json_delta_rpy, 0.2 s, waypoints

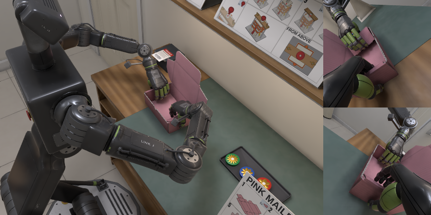R 464 -68 837, 0 20 -98, 2 98 20, 49, tips 15 14 125, 21 77 125, 4 80 125, -12 75 122, -28 77 109. L 468 121 816, 1 -5 -100, 1 100 -5, 5, tips 15 -35 124, 21 -55 125, 4 -55 124, -13 -60 121, -28 -63 109. Base. Camera -70 -857 1893, 35 60 -72, 86 -51 -1

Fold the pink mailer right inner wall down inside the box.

{"right": {"position": {"x": -0.3, "y": -2.7, "z": -6.2}, "rotation": {"roll": -3.0, "pitch": -0.1, "yaw": 0.0}, "grip": 0.39, "thumb": {"thumb_x": 1.0, "thumb_y": 8.0, "thumb_z": -1.0}, "index": {"index_x": 0.0, "index_y": -5.0, "index_z": 0.0}, "middle": {"middle_x": 0.0, "middle_y": -4.0, "middle_z": 0.0}, "ring": {"ring_x": 0.0, "ring_y": -3.0, "ring_z": 0.0}, "little": {"little_x": 0.0, "little_y": -3.0, "little_z": 0.0}}, "left": {"position": {"x": 0.0, "y": 0.5, "z": -5.2}, "rotation": {"roll": 0.3, "pitch": 0.0, "yaw": 0.0}, "grip": 0.00, "thumb": {"thumb_x": -0.1, "thumb_y": -10.9, "thumb_z": -3.5}, "index": {"index_x": -0.1, "index_y": 1.1, "index_z": -0.2}, "middle": {"middle_x": 0.4, "middle_y": 3.4, "middle_z": -2.1}, "ring": {"ring_x": 0.0, "ring_y": -0.1, "ring_z": 0.0}, "little": {"little_x": -0.1, "little_y": 0.0, "little_z": 0.0}}, "base": {"forward": 0.2, "left": 0.0, "turn_left": 0.0}}
